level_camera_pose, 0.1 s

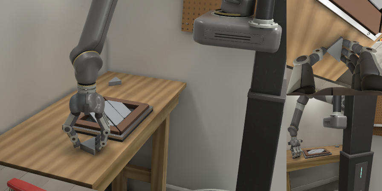R -167 607 1172, 0 100 0, 99 0 11, 47, tips 0 -37 176, 30 33 179, 0 33 178, -30 33 179. Camera 639, 1 35 94, 100 -3 0
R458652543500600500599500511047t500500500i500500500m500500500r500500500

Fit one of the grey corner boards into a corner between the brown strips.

R458651543500600500599500511032t500507498i500497499m500497500r500496500
